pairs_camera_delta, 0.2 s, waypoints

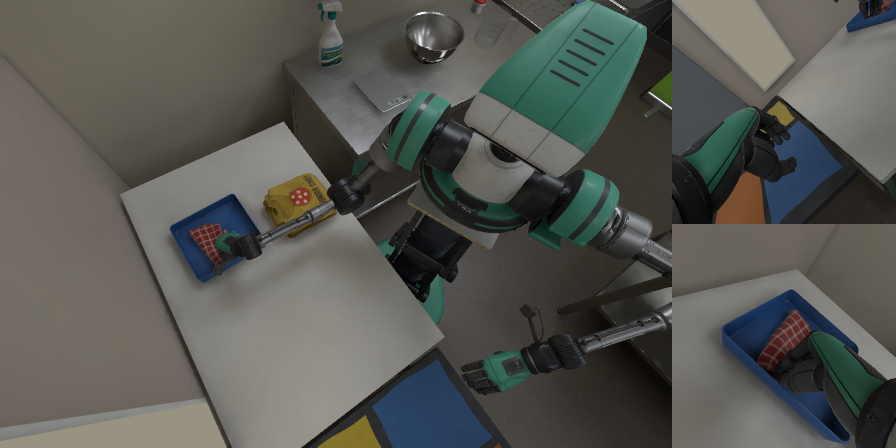R -364 113 1107, -15 53 84, -78 -59 23, 0, tips 14 40 125, 22 51 126, 4 50 126, -13 47 121, -27 49 109. L 354 374 847, -29 48 83, 91 -13 39, 29, tips 15 -25 124, 21 -68 126, 4 -69 125, -13 -69 122, -27 -70 109. Base. Camera 1916, 5 -43 -90

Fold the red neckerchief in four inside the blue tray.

R: position x=+29 y=+41 z=-17 rotation rx=-0.5 ry=+0.4 rz=+1.4 thumb thumb_x=+4 thumb_y=+26 thumb_z=-11 index index_x=-3 index_y=-14 index_z=-5 middle middle_x=+1 middle_y=-7 middle_z=-4 ring ring_x=+0 ring_y=+0 ring_z=+0 little little_x=-1 little_y=+1 little_z=+0 | L: position x=-1 y=+0 z=+0 rotation rx=+0.6 ry=-0.1 rz=-0.6 grip=+1 thumb thumb_x=+0 thumb_y=+1 thumb_z=+0 index index_x=+0 index_y=+0 index_z=+0 middle middle_x=+0 middle_y=+0 middle_z=+0 ring ring_x=+0 ring_y=+1 ring_z=+0 little little_x=+0 little_y=+0 little_z=+0 | base forward=+0 left=+0 turn_left=+0.0
